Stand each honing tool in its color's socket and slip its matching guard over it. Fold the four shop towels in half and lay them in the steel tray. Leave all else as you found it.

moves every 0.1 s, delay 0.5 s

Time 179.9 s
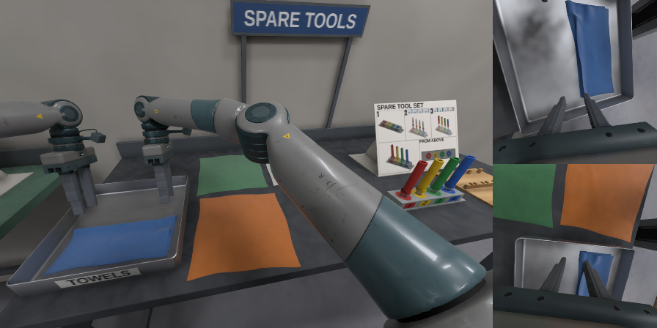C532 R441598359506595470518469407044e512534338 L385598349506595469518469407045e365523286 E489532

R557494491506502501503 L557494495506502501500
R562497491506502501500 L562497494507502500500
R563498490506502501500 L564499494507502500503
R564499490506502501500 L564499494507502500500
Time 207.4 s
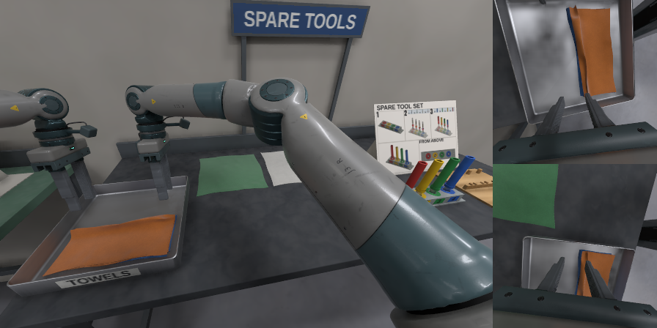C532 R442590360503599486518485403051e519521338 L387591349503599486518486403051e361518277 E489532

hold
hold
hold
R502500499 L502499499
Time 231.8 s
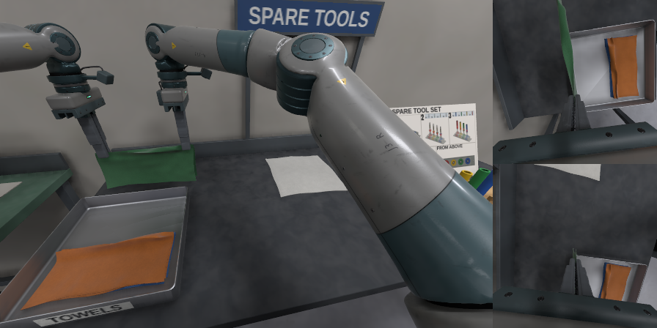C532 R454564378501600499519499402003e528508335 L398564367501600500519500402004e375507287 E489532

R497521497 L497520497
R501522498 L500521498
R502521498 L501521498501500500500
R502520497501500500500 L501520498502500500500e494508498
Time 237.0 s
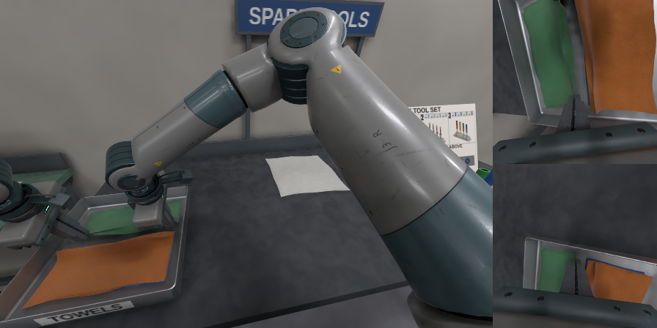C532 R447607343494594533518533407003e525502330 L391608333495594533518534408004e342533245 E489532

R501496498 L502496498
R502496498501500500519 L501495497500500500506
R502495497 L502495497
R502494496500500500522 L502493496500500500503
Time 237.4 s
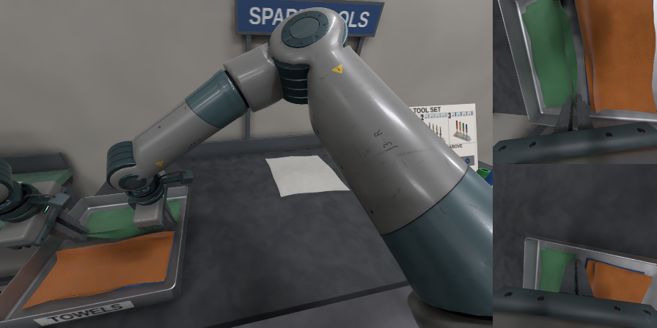C532 R447607343493594533517533407003e525502331 L391607333494594533518534408010e342533245 E489532

R502492494 L502491495
R502490493 L502490493e500495495
R502489493 L502489492
R502488493500500500507 L503488492500500500507
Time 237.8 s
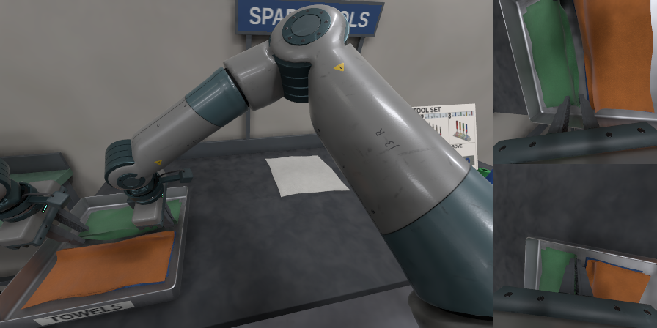C532 R447606343494594533517534407004e525501330 L391606332494594533518534408023e342533245 E489532

R502487493498500500500 L502487493498500500500
R502485493496500499507 L502485494496500500507
R503483495493500499500 L502483496493500499500
R503480498491500498507 L503480498491500499506
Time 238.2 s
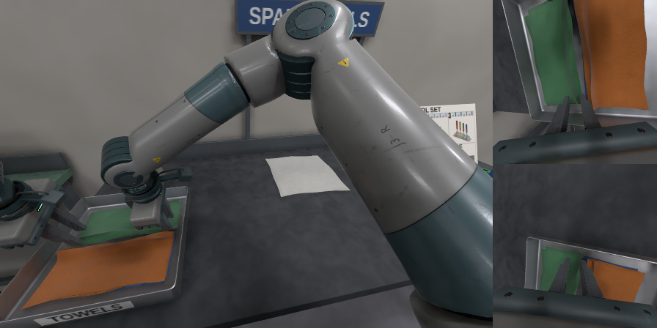C532 R447604341494594533517533407025e526500329 L391604331494594533518534408026e342532243 E489532

R504478501488500498500 L504478501488500498500
R505477503487500498505 L505477504487500498506
R506477506486500498500 L505477506486500498500
R505480507488499498500 L505479506488500498500
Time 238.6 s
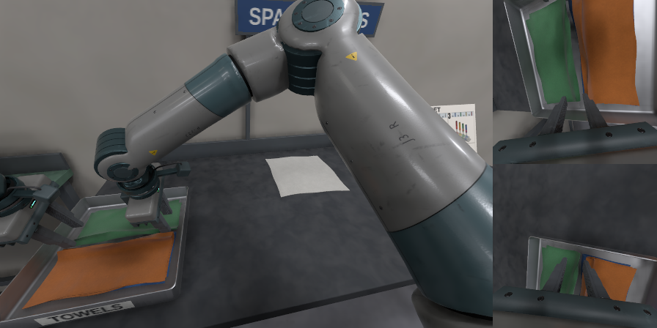C532 R447600339494595530518531407039e527498329 L392600329495595531518531407040e342530242 E489532

R505484506490500498500 L505483505490500498500
R503489503 L504488503
R502494501497500499500 L503493501497500499500
R501497500499500500503 L502496500499500500503
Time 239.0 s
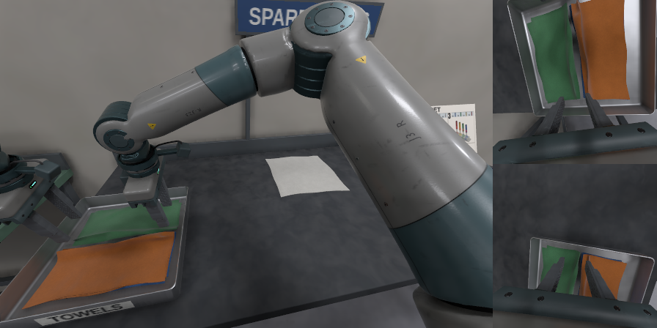C532 R448593340497598518518518403051e532500332 L392593329497598518519518403052e344525247 E489532

hold
R502499499500500500500 L501499500
hold
hold
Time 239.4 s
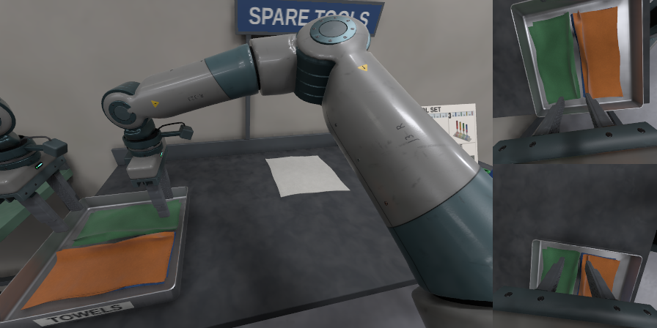C532 R449588341498600507519507402051e534503334 L394588331499600507519507402052e348520254 E489532

R501499499
hold
hold
B500497500
B500488500
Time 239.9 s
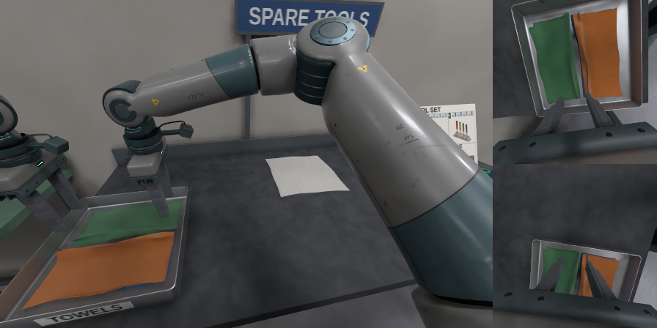C532 R450587342499600506519506402054e534503335 L394588331499600507519507402055e349519255 E489532

B501476500
B501463500
B501452500
B501443500
B502438500
B502436499
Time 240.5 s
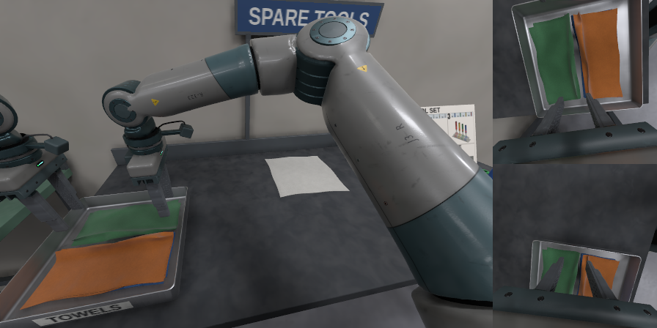C532 R450588342499600506519506402054e535503335 L394588331500600507519507402055e350520255 E489532

B502437499
B501439500
B501445500
B501453500
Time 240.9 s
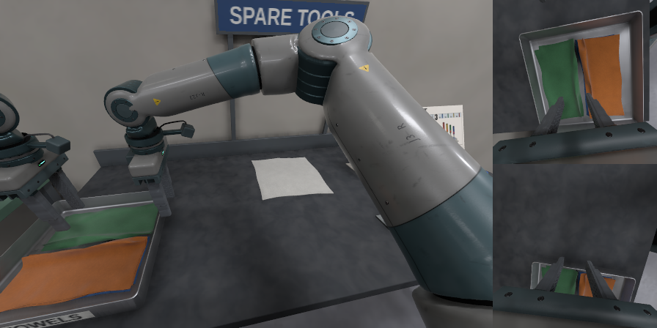C532 R450587342499600506519506402054e535503335 L394588331499600507519507402055e349519255 E489532

B501463499
B501475500
B501489500
hold
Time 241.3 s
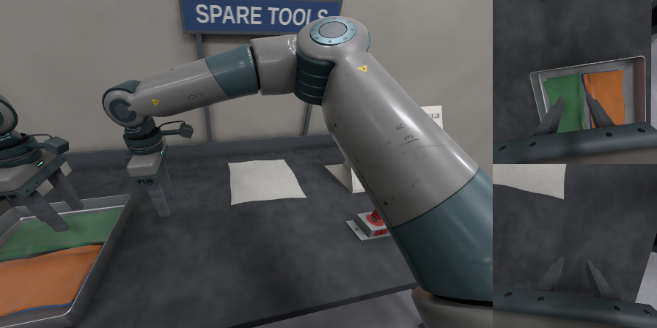C532 R449587342499600506519506402054e534503334 L394588331499600507519507402055e348520255 E488532

L498500498
hold
hold
hold
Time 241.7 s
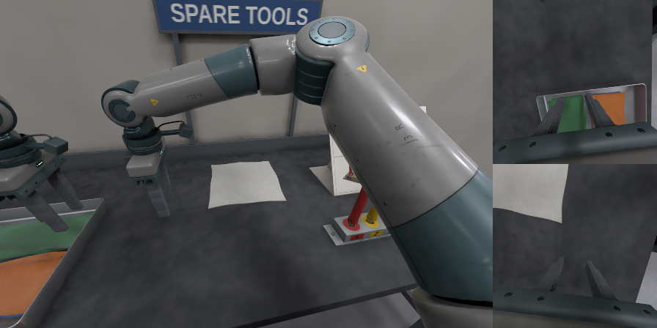C532 R449587342498600506519506402054e533503334 L393588331499600507519507402055e347520254 E488532

hold
hold
hold
hold
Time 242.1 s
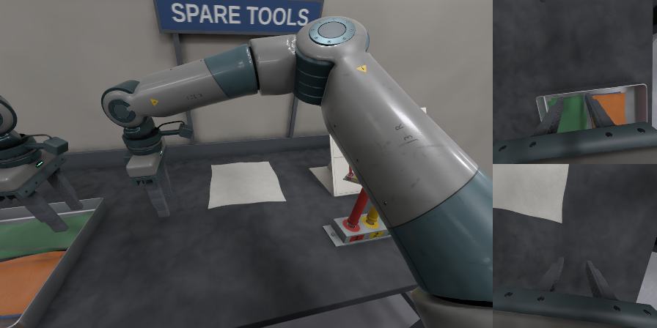C532 R449588342499600506519506402054e534503335 L394588331500600507519507402055e349520255 E489532

hold
R505499502 L505499502
R509499505 L509499506
R516500511 L516499512
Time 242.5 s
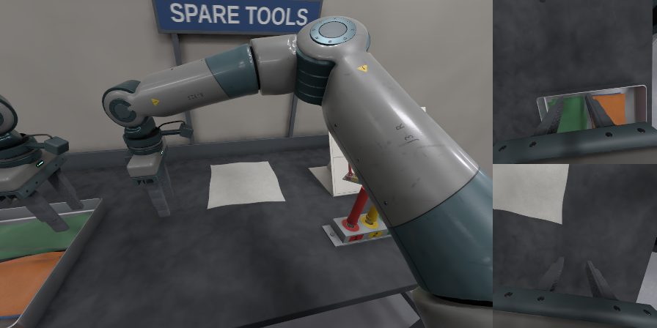C532 R449587342499600506519506402054e534503334 L394588331499600507519507402055e349520255 E489532

R524500518499501500500 L524499518499501500500
R533500526 L533499526
R541500531499501500500 L541499533499501500500
R546500535499501500500 L545499537499501500500
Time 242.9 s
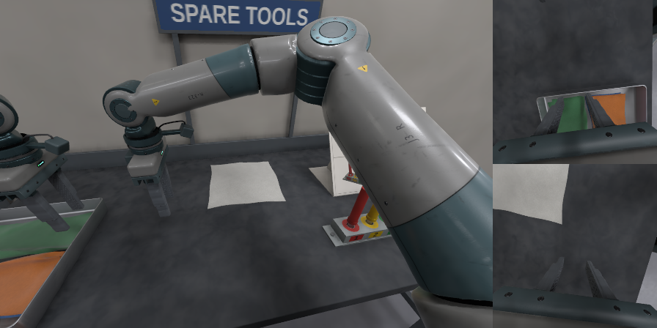C532 R450587342499600506519506402054e534503335 L394588332499600507519507402055e349519255 E489532

R549500537499501500503 L548499539e537489551
R549500537499501500500 L549499539499501500500e540490550
R550501538499501499500 L549499540500501500503e542493549
R550501538499501499500 L549500539500501499500e544496548
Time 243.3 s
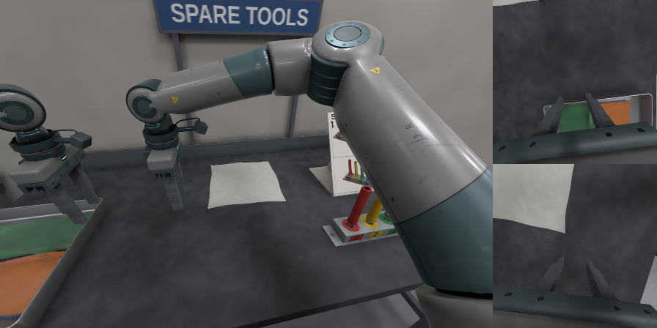C532 R458588349499600505518506402054e541504337 L402588338499600506518506402055e353517263 E489532

R550501538499501499500 L549500540500501499500
R549500538499501500500e533510503 L549500540499501499500
R550500538499501500500 L550499540
R550500538499501500500 L549499539499502500500
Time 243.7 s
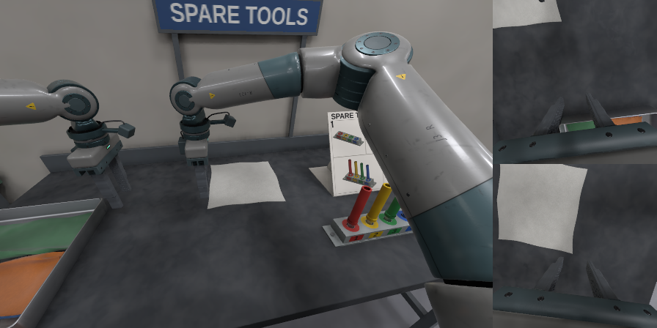C532 R473588361499600504517504402057e555507340 L417588351499600504517504402055e364513279 E489532

R550500538499501499500 L549499539
R549501538499502499500 L549500539
R548501537 L549500540500501500500
R547503535499501499500 L547502538
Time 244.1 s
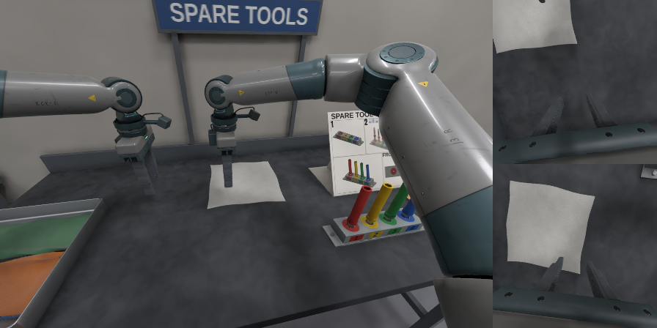C532 R491588375499600502516502401057e570511342 L435588366500600502516502401058e383512298 E489532

R544506533499501499503e513513503 L544504536500501499503
R539511530e510513503 L538510531
R532515526 L533514527
R525521520 L526520522
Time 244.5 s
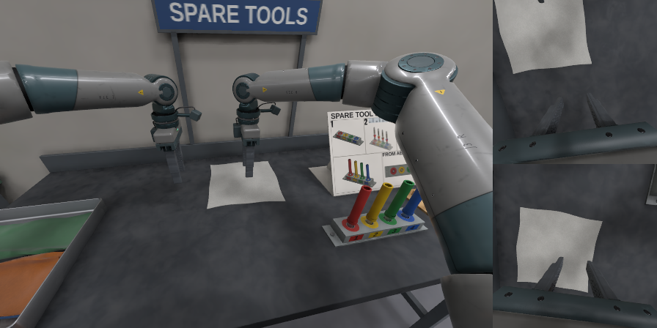C532 R505589387499600501515501401057e578514342 L449588378500600501515501401058e396513307 E489532

R520524515 L521524517
R515527511 L515527512
R511526507 L511528508500500500500
R506525505 L507526505
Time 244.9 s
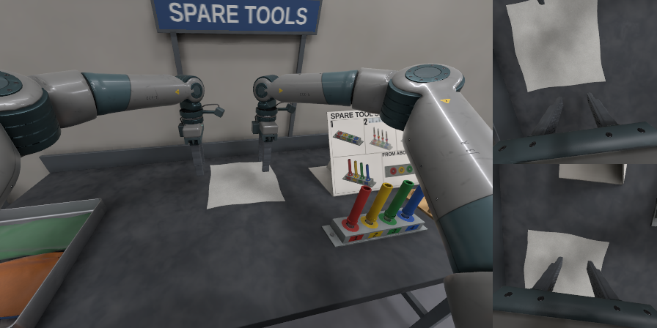C532 R519592398500600499514499401060e584518342 L463590390501600500514499401061e414519317 E489532

R504522502 L504524503
R501519500 L502519501
R500515499 L500515500
R500511499 L499510498
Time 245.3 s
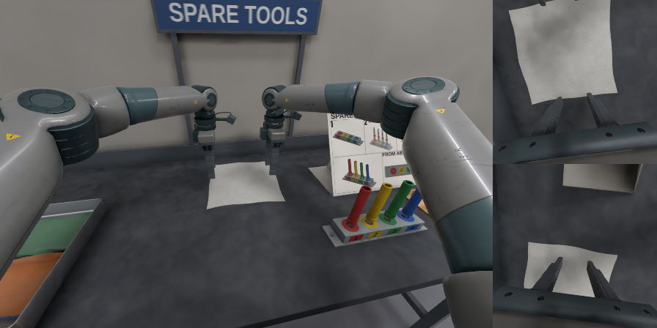C532 R526600403500600499513499401060e586524344 L470599396501600500514500401061e425525322 E489532

R500506499 L499507498
hold
R499500498
hold
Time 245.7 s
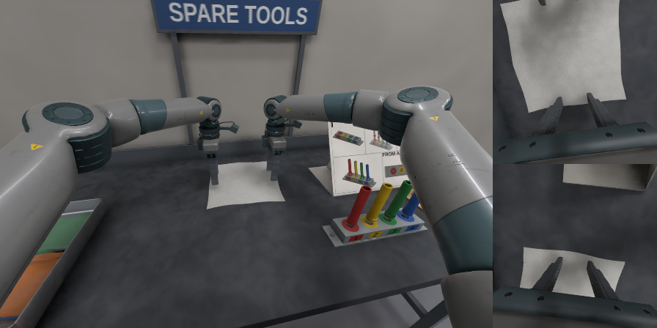C532 R527608404500600499513499401060e587528345 L472607397501600499514499401061e428531324 E489532

L499499499
R499499499
hold
hold
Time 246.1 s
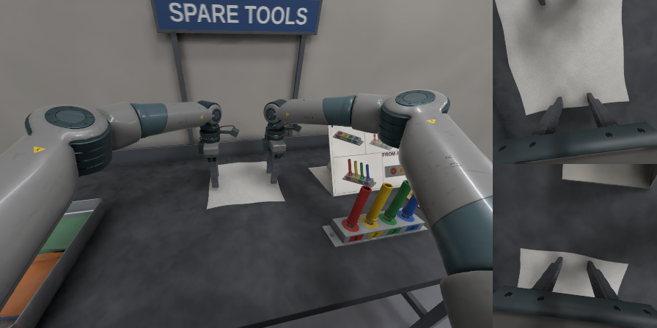C532 R528610404500600499513499401060e588530345 L472609397501600500514500401061e427532324 E489532

hold
R498498498 L498499498
L498499497
hold
R498499499
hold
R499499499
L499499499
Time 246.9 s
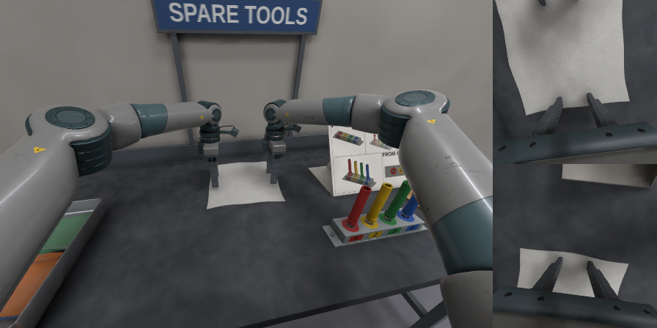C532 R527610404500600499513499401060e588530345 L472609397501600500514499401061e427532324 E489532

hold
R500500499 L499501499
R500502499 L499502498
R499503499 L499503498
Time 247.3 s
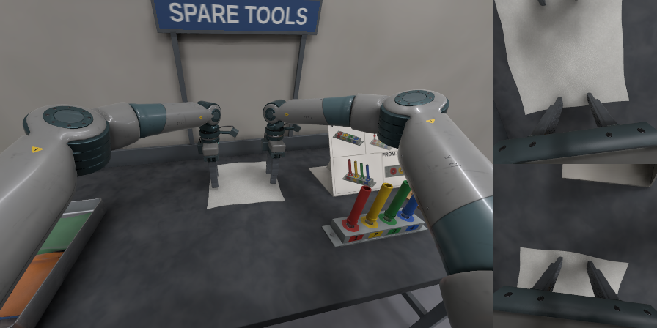C532 R527610404500600500513499401060e587530345 L471609397501600500514500401061e427532324 E489532

R499503499 L499503498
R499503498 L500503499
R499503498500500500497 L500503499
L500503499
L499503499
L499503498500500500497
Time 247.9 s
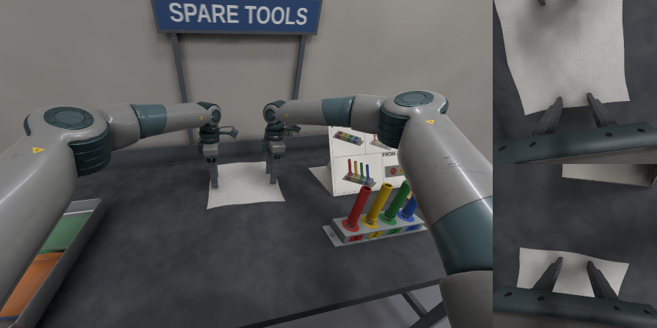C532 R527611404500600500513499401060e587530345 L471610397501600500514500401061e427533324 E489532

hold
hold
R499502498499500500497 L499503498500500500497
L499502498
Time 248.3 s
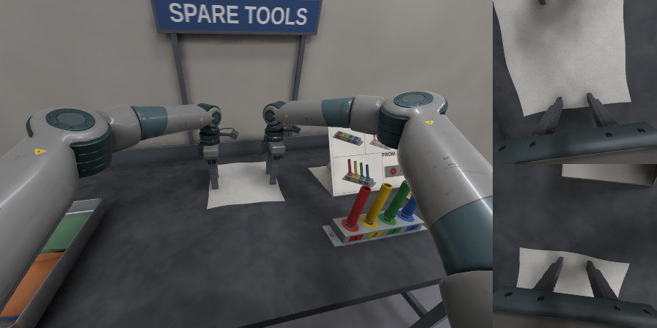C532 R527611405500600500513500401058e587530346 L471611397501600500514500401061e427534325 E489532

hold
L499502499
R500502498500500500494 L499502499500500500494
hold
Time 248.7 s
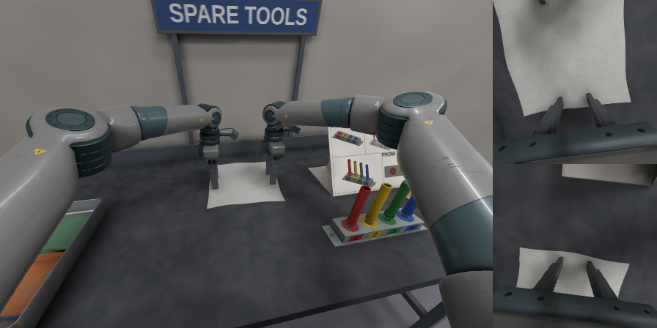C532 R527611405500600500513500401058e587531346 L471611398500600500514500401056e427534325 E489532

hold
hold
R500502499499500500495 L499502499500500500494
hold
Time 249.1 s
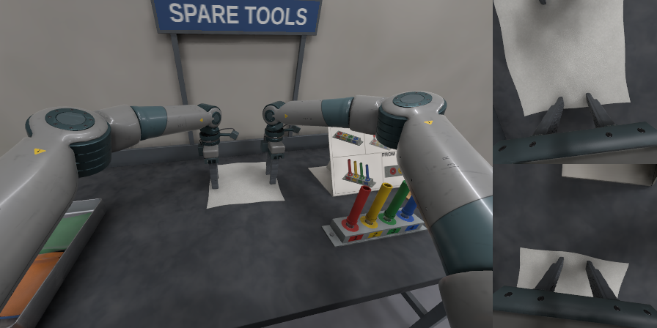C532 R527611405500600500513500401050e587531346 L471611397500600500514500401050e427533325 E489532

R500503499
hold
R500502499500500500495 L499502499500501500495
hold
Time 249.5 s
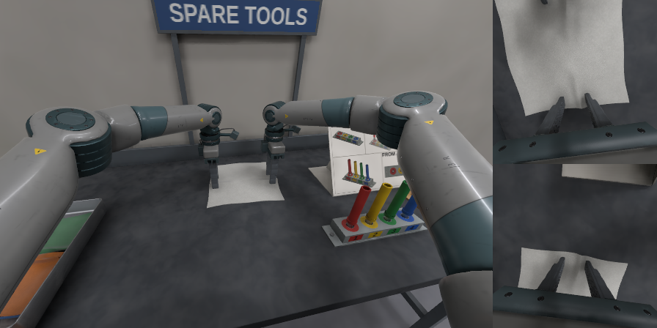C532 R527611405500600500513500401045e587530346 L471611397500600500514500401045e427533325 E489532

hold
hold
R500503498500500500494 L499502498500500500494
hold
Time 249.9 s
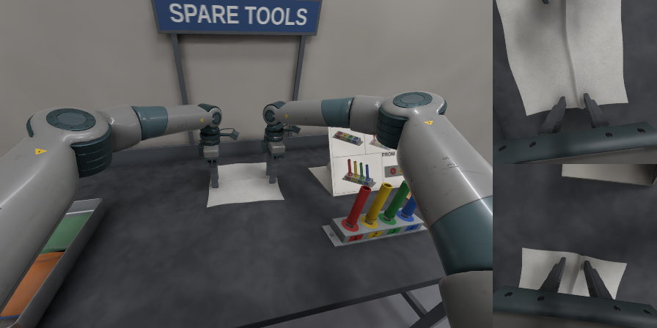C532 R527611405500600500513500401041e587531346 L471611398500600500514500401040e427534325 E489532

R500502498
hold
R500502498499500500495 L499502499500500499495
hold
R500502499500500500497
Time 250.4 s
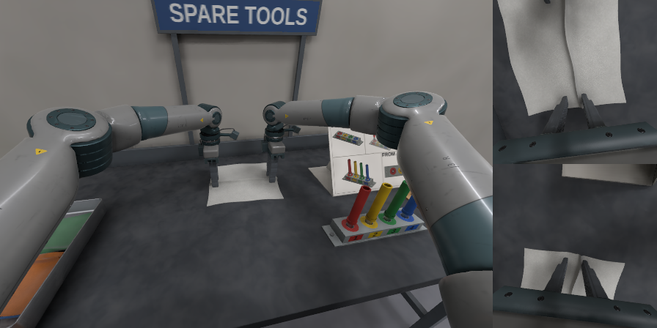C532 R527611405500600500513500401035e587531346 L471611398500600500513500401035e427533325 E489532

hold
hold
hold
R500502499499500500497 L499502499500500500494
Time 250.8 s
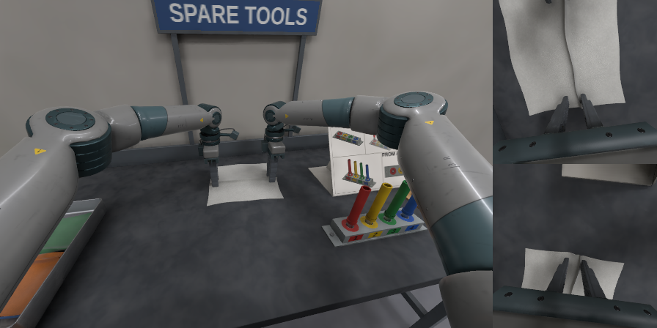C532 R527611405500600500513500401031e588531346 L471611397500600500513500401031e427533325 E489532

hold
R499503499500500500497
hold
R500502498500500500497 L499502499500500500495
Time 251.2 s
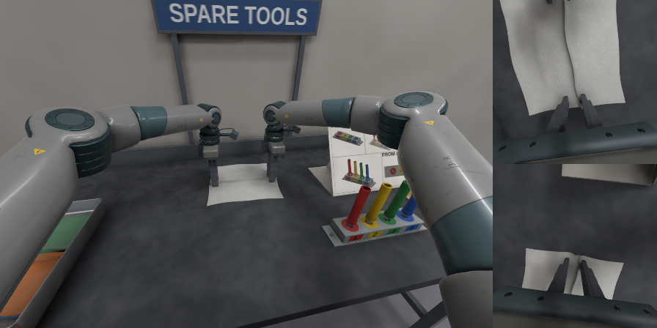C532 R527611405500600500513500401028e588531346 L471611397501600500513500401030e426534325 E489532

hold
R500502499499500500497
hold
R500503499500500500496 L499502498500500500494
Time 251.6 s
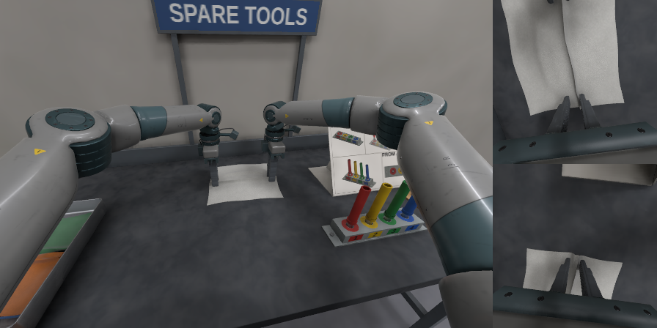C532 R527611405500600500513500401023e587531346 L471611398501600500513500401025e427534325 E489532

hold
hold
R500502499
R500502499500500500494 L499503498499500500494
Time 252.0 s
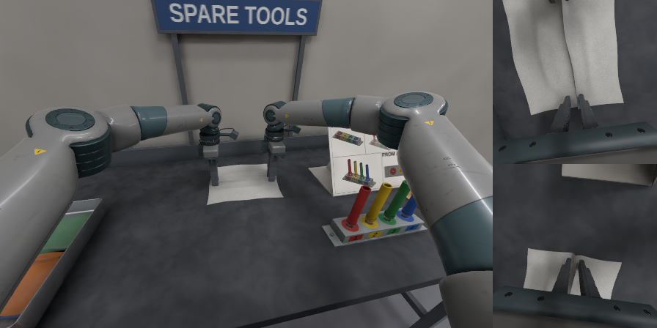C532 R527611405500600499513499401019e588531346 L471611398501600500513500401021e427534325 E489532

hold
R500503499 L499503498
hold
R500502499500500499495 L499503498499500501494
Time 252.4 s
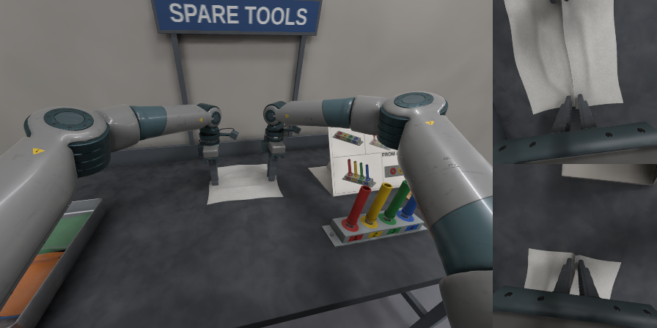C532 R527611405500600500513500401016e588531346 L471611398501600501513501401016e426533325 E489532

R500503499500500499495 L499503498499500501494
L499503497
R500502499
L499502497
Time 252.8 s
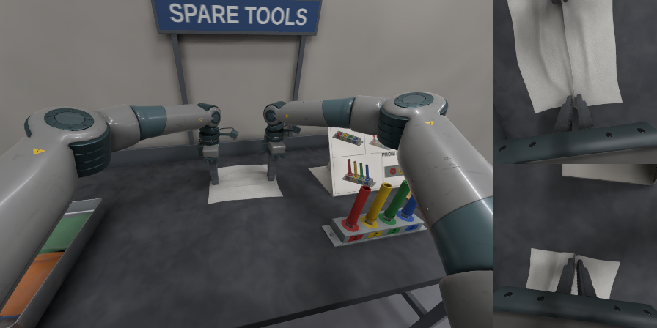C532 R527611405499600500513500401011e588531346 L471611398501600501513500401011e426533325 E489532

hold
R500503499
L499503497
R500502499
hold
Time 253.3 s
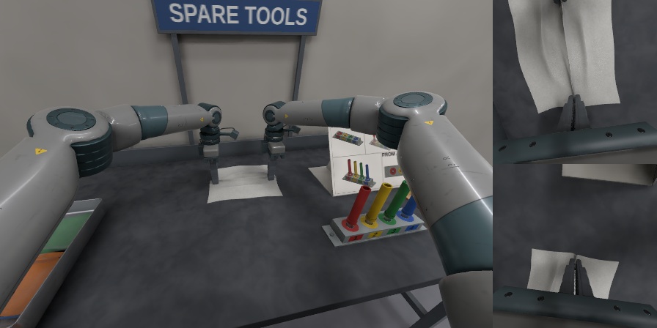C532 R527611405500600500514500401004e587531346 L471611398500600500513500401004e427533325 E489532

hold
R500503499
hold
L499502497
R500502499
L499503497
hold
R500503499
hold
hold
R500502499 L499502498
hold
L499503497
R500503499
hold
hold
R500502499
hold
R500503499 L499502497
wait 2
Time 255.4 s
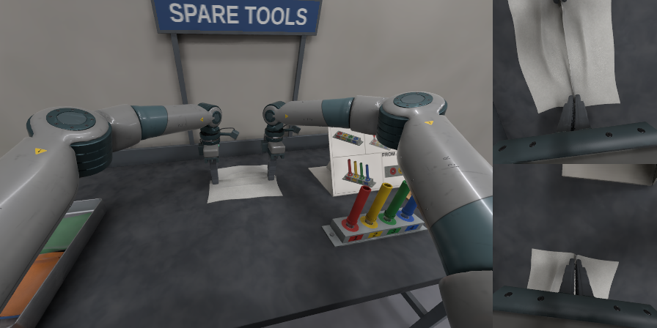C532 R527611405500600500514500401004e587531346 L471611398500600500513500401004e427533325 E489532

R500502499 L499503498
hold
hold
hold
R500503499
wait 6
R500502499
hold
L499502497
R500503499
hold
L499503498
R500502499
hold
hold
R500503499
hold
hold
L499502497
R500502499
R500501499 L499500498
R500499499 L499499498
R500497499 L499497498
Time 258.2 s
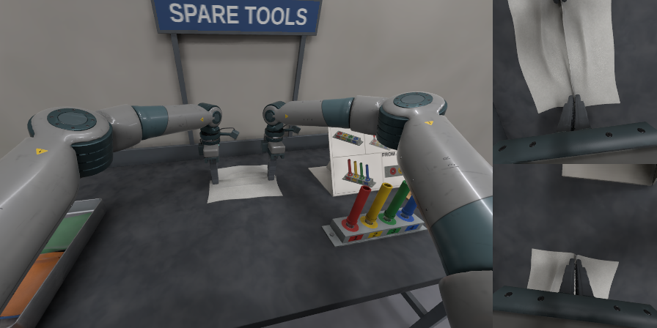C532 R527611405500600500514500401004e587531346 L471611398500600500513500401004e427533325 E489532

R500494499 L499494497
R500490499 L498489498
R500486498 L498485498
R500484498 L498484498
R500484498 L499485498
R500487499 L499487499
R500490499 L499491499
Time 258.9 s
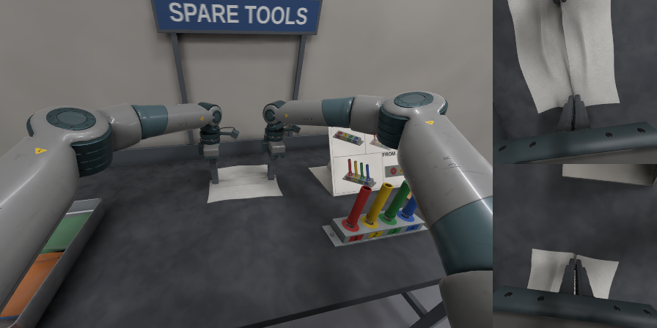C532 R527611404500600500514500401004e588530345 L472610397500600500513500401004e427533324 E489532

hold
hold
hold
hold
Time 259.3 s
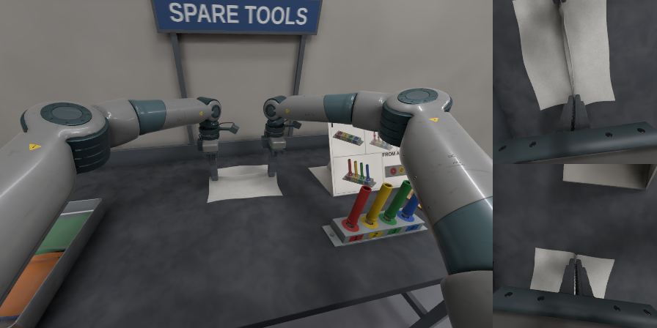C532 R527606404500600500514500401004e588528345 L471606397500600500513500401004e427531324 E489532

R499497499 L499496498
R499494499 L499494498
R499489499 L499489498
R500485499 L499485499
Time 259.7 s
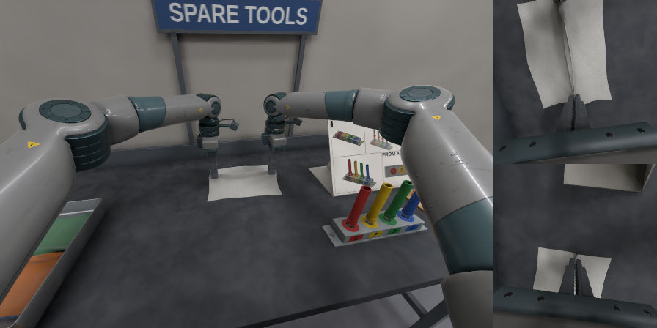C532 R527604404500600500513500401004e588527344 L471604397500600499513499401004e428530324 E489532

R500479499 L499479499
R500474499 L499475499
R499471498500501500500 L499471498
R499469498 L499469498
R499469498 L499469498
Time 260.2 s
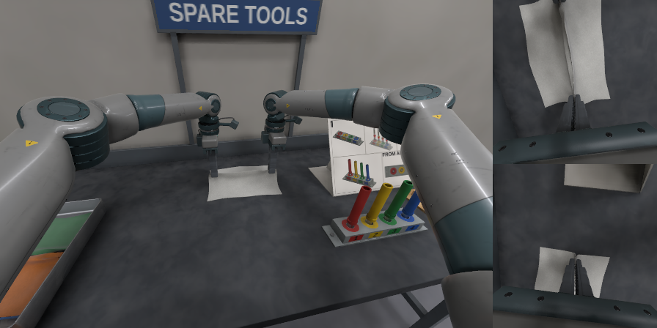C532 R527602404500600500513500401004e587527344 L471602397500600500513500401004e428529324 E489532

R500468499 L499469498
R500469498 L498469497
R499469496e491486497 L498470495
R498470494500499500500 L497470492
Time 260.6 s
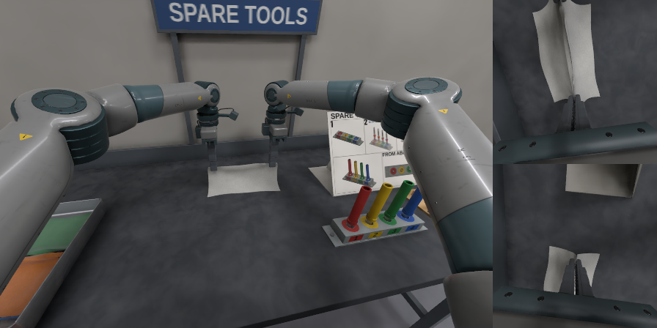C532 R527594404500600500513500401004e587524343 L471594397500600500513500401004e429526323 E489532

R497470491 L497471489
R497471490500498500500 L496472487500499500500
R497472488 L496472485
R497474488500498499500 L496474484500498500500
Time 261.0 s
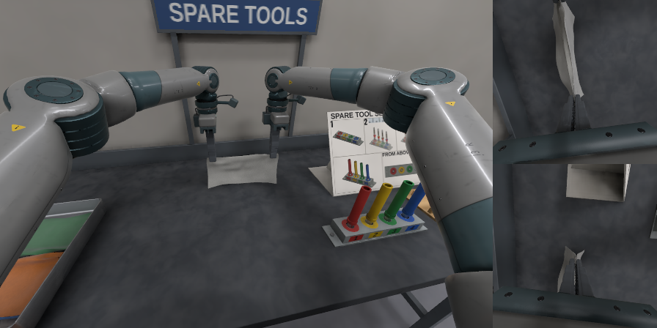C532 R527584404500600500513500401004e586520342 L471584397500600500513500401004e431521322 E489532

R497475488 L496474484
R497478488 L496478485500498500500
R497481490500499500500 L497481487
R498485492 L498486490
